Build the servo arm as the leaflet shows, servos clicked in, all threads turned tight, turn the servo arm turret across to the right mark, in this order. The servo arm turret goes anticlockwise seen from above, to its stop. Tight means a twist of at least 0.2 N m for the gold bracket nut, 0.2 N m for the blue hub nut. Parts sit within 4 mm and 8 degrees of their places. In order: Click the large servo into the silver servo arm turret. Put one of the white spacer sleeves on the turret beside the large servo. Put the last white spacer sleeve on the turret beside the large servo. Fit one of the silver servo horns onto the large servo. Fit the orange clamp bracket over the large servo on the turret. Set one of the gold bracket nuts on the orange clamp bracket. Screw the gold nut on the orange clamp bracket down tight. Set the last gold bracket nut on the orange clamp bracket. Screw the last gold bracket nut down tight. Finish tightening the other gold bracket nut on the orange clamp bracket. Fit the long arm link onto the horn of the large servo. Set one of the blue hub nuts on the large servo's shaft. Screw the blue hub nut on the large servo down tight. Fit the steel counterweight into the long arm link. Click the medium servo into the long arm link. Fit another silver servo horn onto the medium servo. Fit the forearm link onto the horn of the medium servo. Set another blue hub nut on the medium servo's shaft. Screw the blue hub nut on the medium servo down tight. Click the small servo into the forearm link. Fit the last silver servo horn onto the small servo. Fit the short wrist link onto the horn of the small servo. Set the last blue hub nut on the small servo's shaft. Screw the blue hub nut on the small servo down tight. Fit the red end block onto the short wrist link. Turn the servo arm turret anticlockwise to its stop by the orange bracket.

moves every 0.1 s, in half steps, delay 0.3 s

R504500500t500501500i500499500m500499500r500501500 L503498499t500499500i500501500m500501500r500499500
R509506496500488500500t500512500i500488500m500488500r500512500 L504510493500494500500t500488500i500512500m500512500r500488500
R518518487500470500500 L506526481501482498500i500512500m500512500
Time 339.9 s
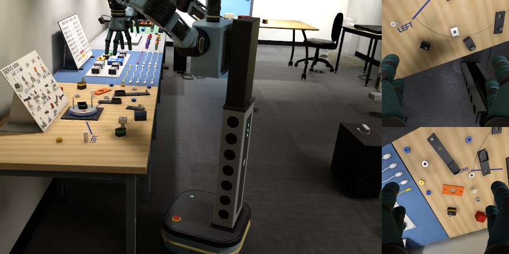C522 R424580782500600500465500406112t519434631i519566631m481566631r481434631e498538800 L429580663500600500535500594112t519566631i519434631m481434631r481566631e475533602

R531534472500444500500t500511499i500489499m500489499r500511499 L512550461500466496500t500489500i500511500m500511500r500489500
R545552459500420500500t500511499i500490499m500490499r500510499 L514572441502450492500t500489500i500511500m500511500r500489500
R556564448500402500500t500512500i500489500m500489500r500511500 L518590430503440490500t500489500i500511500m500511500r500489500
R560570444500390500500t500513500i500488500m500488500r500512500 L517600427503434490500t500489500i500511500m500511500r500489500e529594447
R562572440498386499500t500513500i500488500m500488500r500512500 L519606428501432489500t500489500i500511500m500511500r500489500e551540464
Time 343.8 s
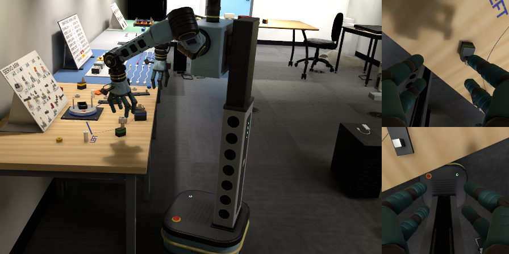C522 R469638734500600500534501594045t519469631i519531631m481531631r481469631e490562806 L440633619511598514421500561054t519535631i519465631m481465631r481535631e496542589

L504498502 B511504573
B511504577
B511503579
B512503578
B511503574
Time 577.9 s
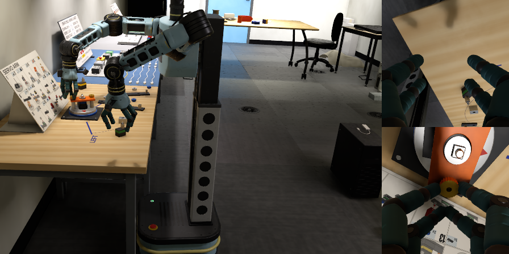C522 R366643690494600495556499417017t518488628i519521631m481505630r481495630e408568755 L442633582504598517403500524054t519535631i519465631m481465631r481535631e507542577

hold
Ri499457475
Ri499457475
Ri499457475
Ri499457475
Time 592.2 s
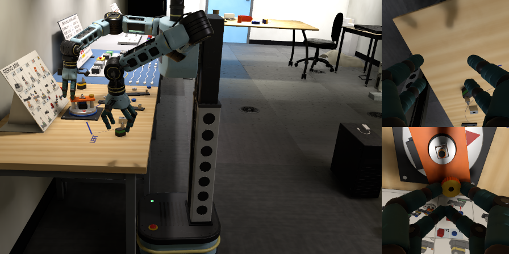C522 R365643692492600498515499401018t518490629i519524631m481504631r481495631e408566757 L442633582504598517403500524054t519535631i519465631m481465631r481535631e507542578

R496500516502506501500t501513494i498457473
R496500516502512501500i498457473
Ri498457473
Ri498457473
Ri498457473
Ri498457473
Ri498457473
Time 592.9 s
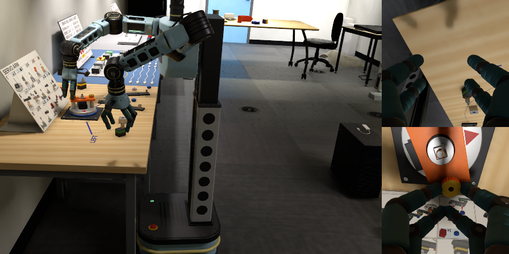C522 R365643693492600498511499401018t518490629i519524631m481504631r481495631e408566757 L442633582504598517403500524054t519535631i519465631m481465631r481535631e507542578

Ri498457473
R496500516502504501500i498457473
R498500517502510501500t501513495i498457473
R498500517502512501500i498457473
Ri498457473
Rt500512494i498457472
Ri498457472
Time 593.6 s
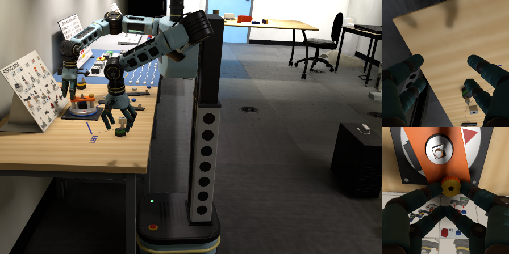C522 R365643693491600499507499400018t519490629i519524631m481504631r481495631e408566757 L442633581504598517403500524054t519535631i519465631m481465631r481535631e507542578

Ri498458473
Ri498458473
R502500513t500509496i498466482m500469479r500530479
R504498505t500503499i499487496m500488495r500511495
R505498496t500499500i500501500m500501500r500499500
R505496491t500497500i500502500m500503500r500497500
R506496489t500495500i500504500m500505499r500495499
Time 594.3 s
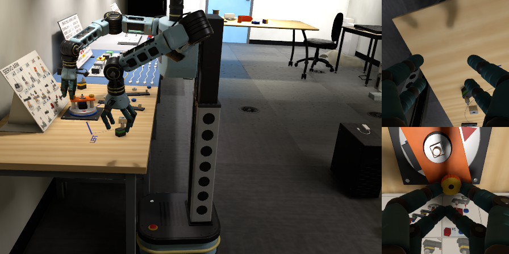C522 R365643693491600499503499400017t519490629i519523630m481504631r481495631e408566757 L442633582504598517403500524054t519535631i519465631m481465631r481535631e507542578

Rt500486501i500512500m500519499r500482499
R506498494500498500500t500484501i500509500r500483500
R505500496500484500500t500489501i500503500
R502500496500466500500t500498501i500496500m500506500
R503500495500444500500i500492500
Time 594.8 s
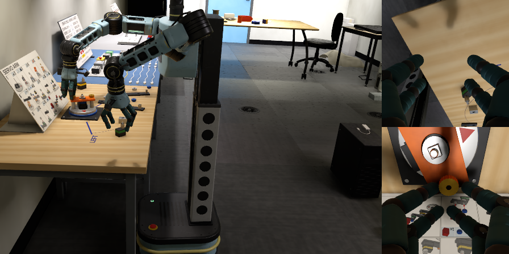C522 R365643692491600500504500400031t518482630i519530631m481512631r481487631e408566755 L442633582504598517403500524054t519535631i519465631m481465631r481535631e507542578

R504500493500428500500i500492500
R507500490500418500500t500501500
R507500490500418500500
R508500493499426502500
R507500495499438502500
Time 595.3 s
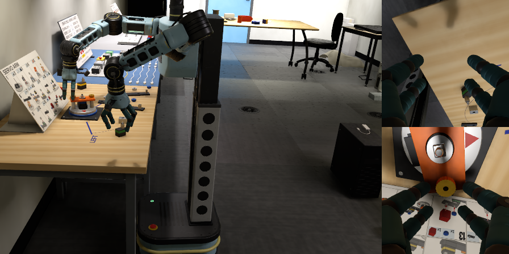C522 R366643690492600498529500404038t518474631i519528631m481525631r481475631e408567755 L442633582504598517403500524054t519535631i519465631m481465631r481535631e507542578

R505498498500460500500
R504498500500478500500
R502498501
hold
hold
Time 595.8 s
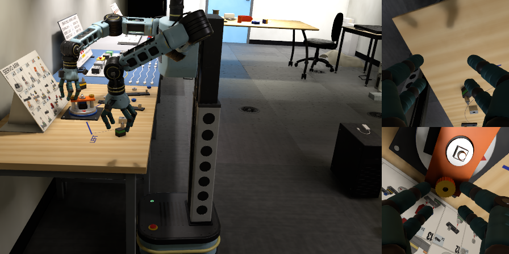C522 R367643688494600494571500430036t518474631i519526631m481525631r481475631e408568755 L442633582504598517403500524054t519535631i519465631m481465631r481535631e507542578

hold
Rt500505500i500496500m500495500r500505500
R502500501
Rt500505500i500496500m500495500r500505500
Rt500505500i500496500m500495500r500505500
Rt500505500i500496500m500495500r500505500
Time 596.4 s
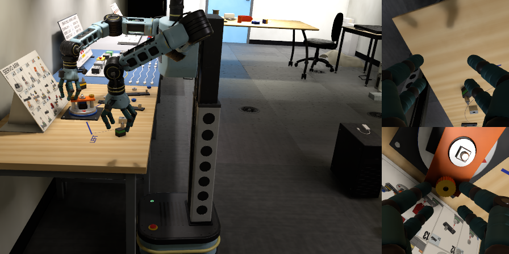C522 R367643688494600494574500432031t518477631i519524631m481523631r481477631e408568755 L442633582504598517403500524054t519535631i519465631m481465631r481535631e507542578

Rt500505500i500496500m500495500r500505500
Rt500499500i500496500m500495500r500505500
Rt500499500i500501500m500495500r500505500
Rm500495500r500505500
Rm500495500r500505500
